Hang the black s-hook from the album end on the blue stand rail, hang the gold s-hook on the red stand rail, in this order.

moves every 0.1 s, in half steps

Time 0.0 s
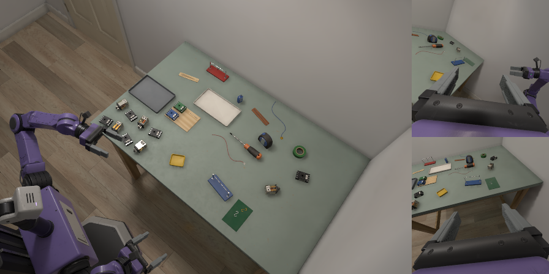C562 R455796297562556556569496428094e424826208 L407784389591512460466465413094e286816433

hold
R500496500 L500498500
R500488500e500488500 L500488500e500488500
R500472500e500472500 L500472500e500472500
R500454500e500456500 L500454500e500456500
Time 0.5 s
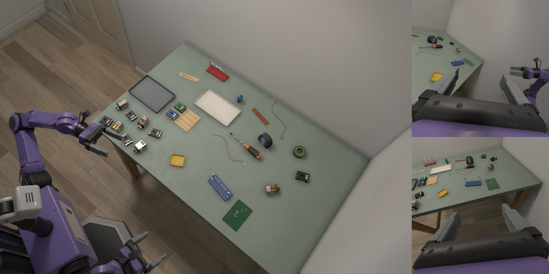C562 R455794297562556556569496428094e425824208 L407783390591512460466465413094e286814433

R500440500e503444503 L500440500e503444499
R500440500e503442503 L500440500e503444499
R500444500e501444503 L500442500e502446501
R500444500e500446500 L500444500e500446500
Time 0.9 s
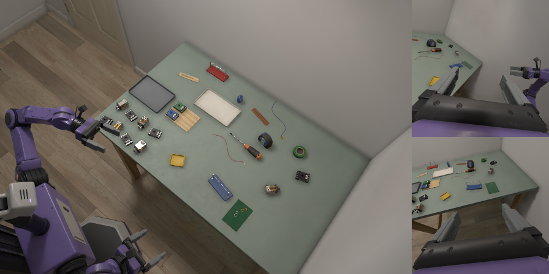C562 R455784297562556555569496428094e425815209 L407772389591512460466465413094e286805433

R500444500e500446500 L500444500e500446500
R500448500e500450500 L500450500e500448500
R500450500e500450500 L500450500e500450500
R500452500e500452500 L500452500e500450500
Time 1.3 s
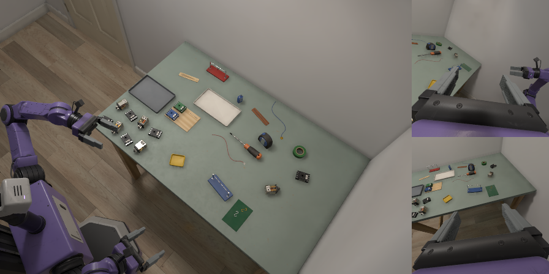C562 R455775297562556556569496428094e425806209 L407763390591512460466465413094e286797433

R500450500e500450500 L500450500e500450500
R498450499e500450500 L498450499e500450500
R500452500e499452497 L498452499e497452501
R500462500e496458494 L500462500e496456500
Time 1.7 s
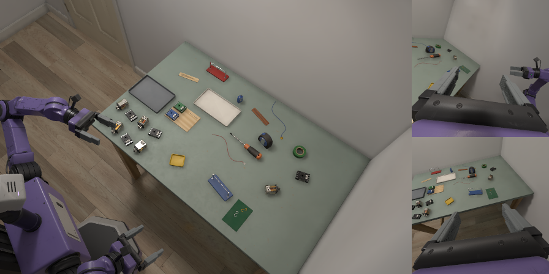C562 R455768297562556556569496428094e425798209 L407756389591512460466465413094e286788433

R500478500 L500478500
hold
hold
hold
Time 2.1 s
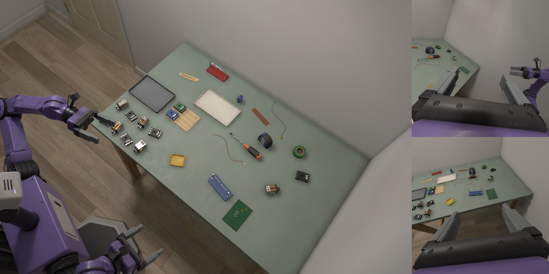C562 R455765297562556556569496428094e424795208 L407754389591512460466465413094e286785433

hold
hold
L500498500
B505500497
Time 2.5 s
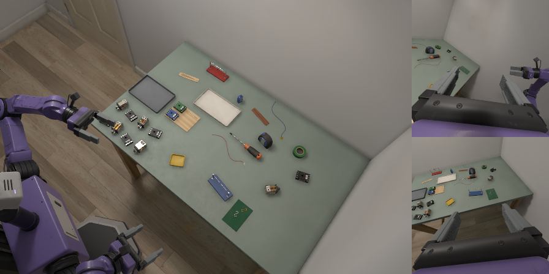C562 R455765297562556556569496428094e424795208 L407753389591512460466465413094e286785433

B515500493
B526500487
B537499481
B546499475
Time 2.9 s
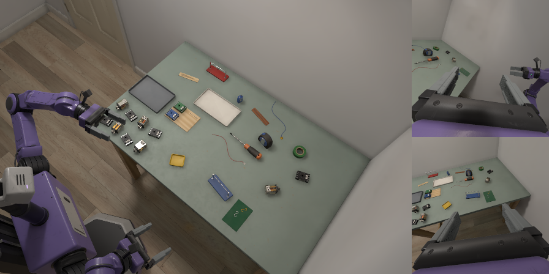C562 R461765298563556554567496426094e429795210 L417753392590512457463465414094e297785440

R503500499 B555499472
B562498470
B568498465
B571498463
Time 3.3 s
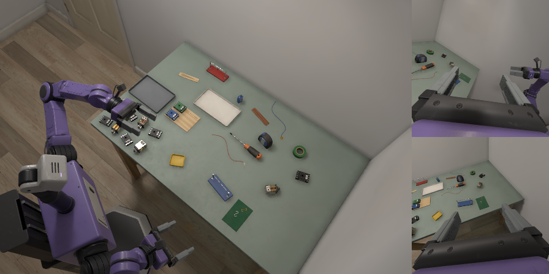C562 R484765299568556547559496419094e440795215 L448753398585512449455465418094e329785455

L504500499 B573498464
B573497462
B572497463
B569498466
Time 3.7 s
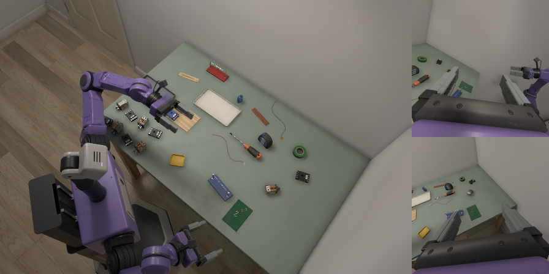C562 R504765299572556540551496414094e455795219 L479753400580512441447465422094e370785469

B564498470
B556498472
B548499475
B539499482
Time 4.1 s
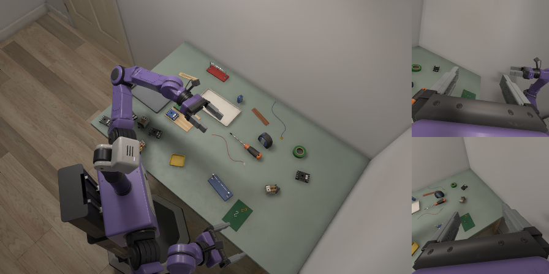C562 R525765297575556534544496410094e467795222 L508753400574512434441465427094e403785478

R496498500 B529499486
B517499490
L494498500
hold
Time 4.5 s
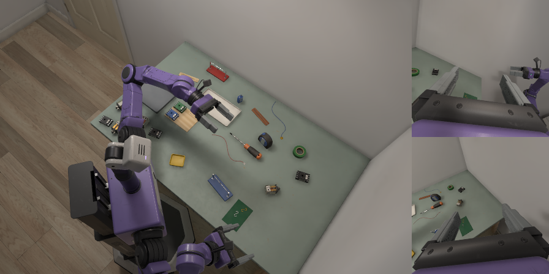C562 R530765296576556532542496409094e472795222 L515753399573512432439465428094e415785480

hold
hold
hold
hold
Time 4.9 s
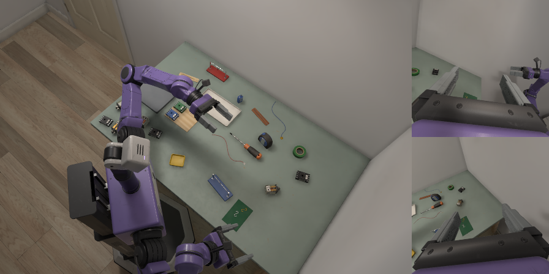C562 R530765296576556532542496409094e472795222 L515753399573512432439465428094e414785480

hold
hold
E504500
E524500
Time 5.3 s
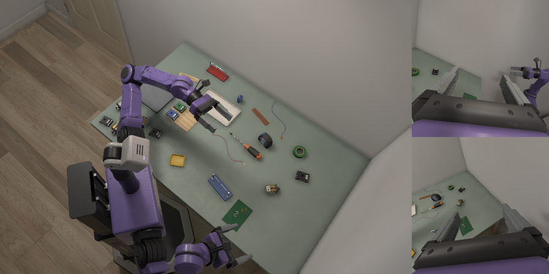C562 R529765296576556532542496409094e472795222 L515753399573512432439465428094e414785480

E555500
E586500
E603500
E598500
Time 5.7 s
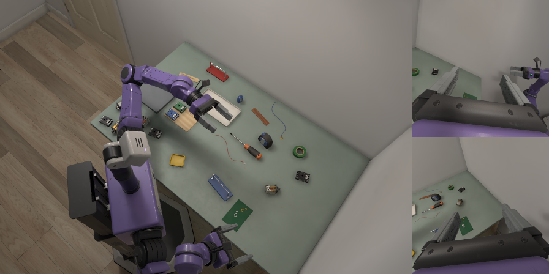C562 R529765296576556532542496409094e472795222 L515753399573512432439465428094e414785480

E571500
hold
hold
hold
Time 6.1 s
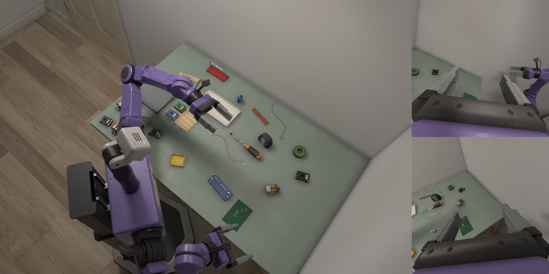C562 R529765296576556532542496409094e472795222 L515753399573512432439465428094e414785480

hold
hold
hold
L499506516501496503496
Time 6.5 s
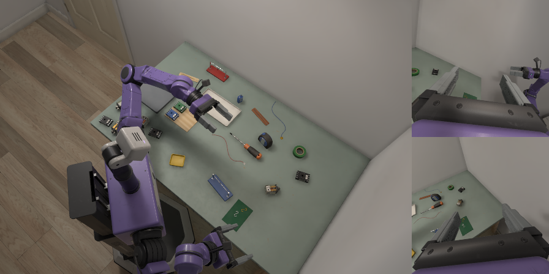C562 R529765296576556532542496409094e472795222 L515753399573512432439465428094e414785480

L498514535502492504487
L497528563503486509500
L496542586506482513489
L496554608508474517500
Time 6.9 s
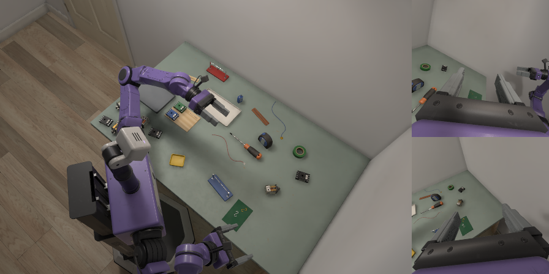C562 R529765296576556532542496409094e472795222 L514758409577517439447464423070e411789481

L495562619510470521491
L494568625510466521500
L493570627510466521491
L493574627510464521500
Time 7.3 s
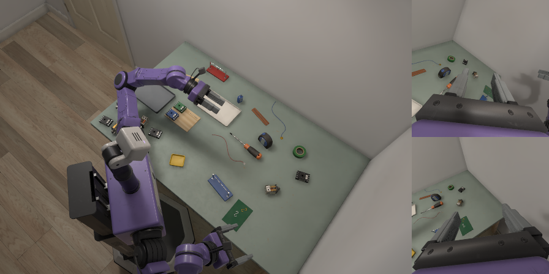C562 R529765296576556532542496409094e472795222 L514768427583528453464463414052e403799481

L493574627512462522492
L492576624512460522500
L490576623510460521492
L490578623510460521500
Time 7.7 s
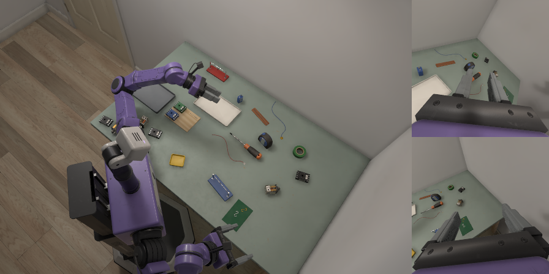C562 R529765296576556532542496409094e472795222 L512782450588541475490466406036e398806480

L489578625510460521492
L489578625511458519500
L488578624511458519500
L489578622512456518500
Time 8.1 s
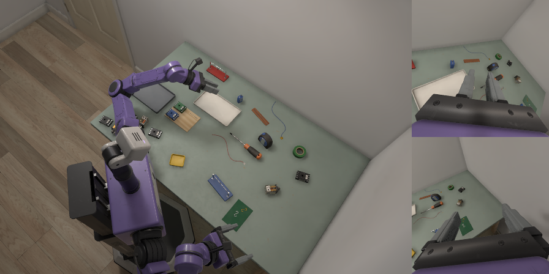C562 R529765296576556532542496409094e472795222 L511794471586551498515472405028e394811478

L489578622512456518500
L489580622511456517500
L489580622512456515500
L488580624512456515500
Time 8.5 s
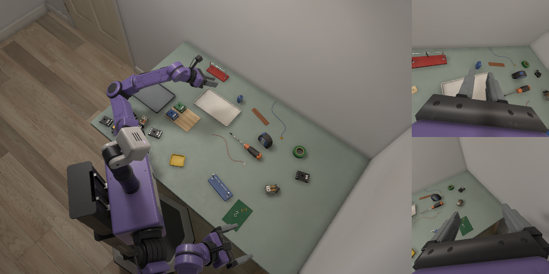C562 R529765296576556532542496409094e472795222 L509808491578558522540480410028e391813477

L487582621512456515500
L489580622513456513500
L490582620516456513500
L491580621516456513500
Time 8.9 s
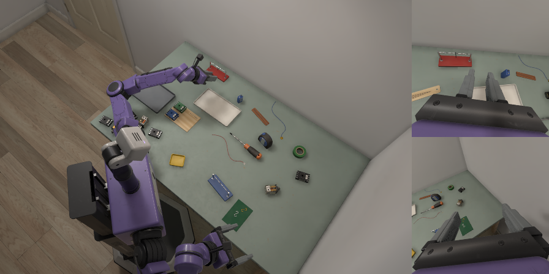C562 R529765296576556532542496409094e472795222 L507821511566562544562490422028e392813477

L493580620515456510500
L495574612513460509500
L497568599514464507500
L501550575511476505500
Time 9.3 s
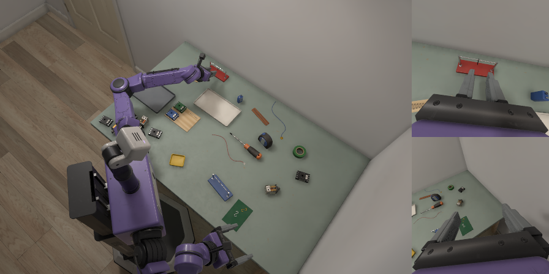C562 R529765296576556532542496409094e472795222 L507833529551561561578498437028e396809479

L503536550
L503518528
hold
L501502503500500500500
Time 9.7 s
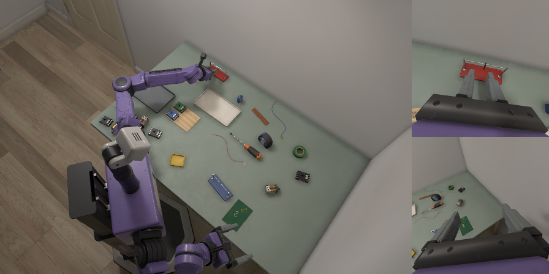C562 R529765296576556532542496409094e472795222 L507837534548560564580500440028e399807480

L502500501
hold
hold
hold
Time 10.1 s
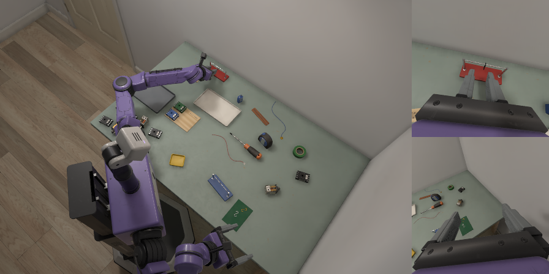C562 R529765296576556532542496409094e472795222 L507837534548560564580500440028e399807480

L507512500500498500500
L516522501500496500500
L524534507
L527534510500496500500
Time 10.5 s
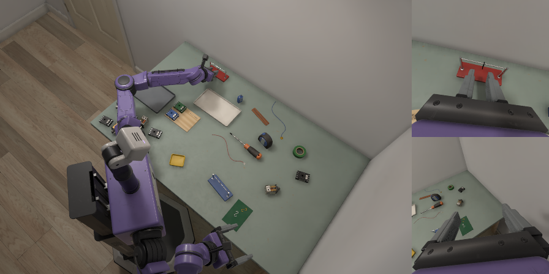C562 R529765296576556532542496409094e472795222 L510841534547560565581500441028e402806481

L522530514
L516524515
L512516515
L507512512
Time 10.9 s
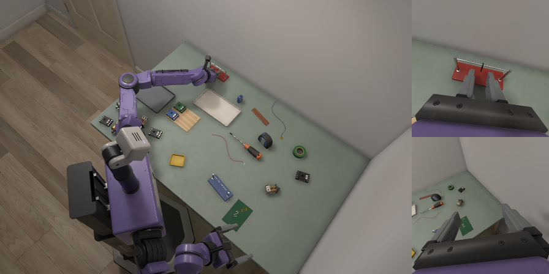C562 R529765296576556532542496409094e472795222 L513844537546560565582500442028e406803482

L504506508
hold
hold
L500500500500500500497
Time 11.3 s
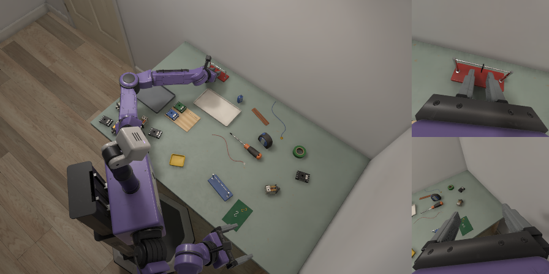C562 R529765296576556532542496409094e472795222 L513845538546560565582500442026e407803482

hold
L500500500500500500497
hold
L500498500500500500497
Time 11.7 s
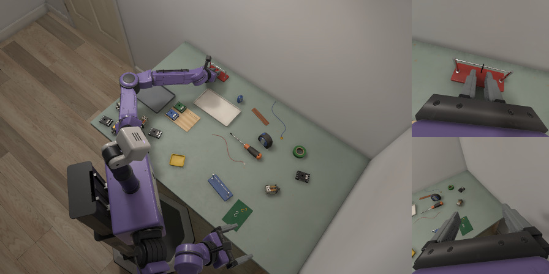C562 R529765296576556532542496409094e472795222 L513845538546560565582500442022e407803482

hold
L500498500500500500497
L500500500
L500500500500500500497
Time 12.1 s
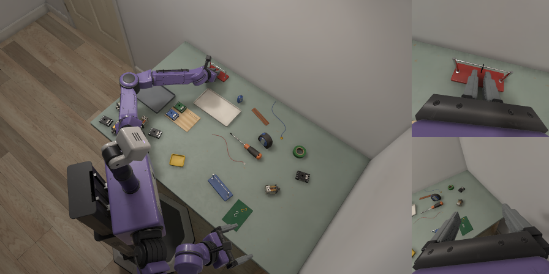C562 R529765296576556532542496409094e472795222 L513845538546560565582500442013e407803482

hold
L500500500500500500497
hold
L500500500500500500497
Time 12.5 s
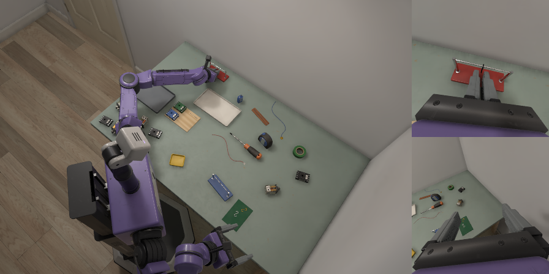C562 R529765296576556532542496409094e472795222 L513845538546560565582500442004e407803482

hold
L500500500500500500497
hold
hold
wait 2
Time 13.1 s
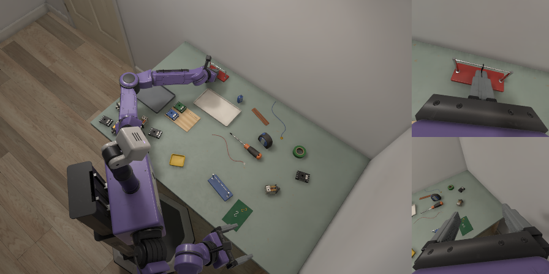C562 R529765296576556532542496409094e472795222 L513845538546560565582500442001e407803482

L500500500500500500507
hold
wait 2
L500496500500500500507
L500494500502500501500
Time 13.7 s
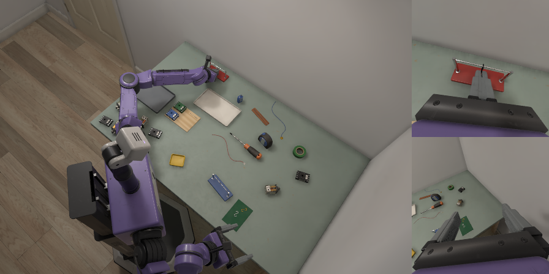C562 R529765296576556532542496409094e472795222 L513845538546560565582500442002e407803482

L500490500
L500490500
L501490503
L502494504
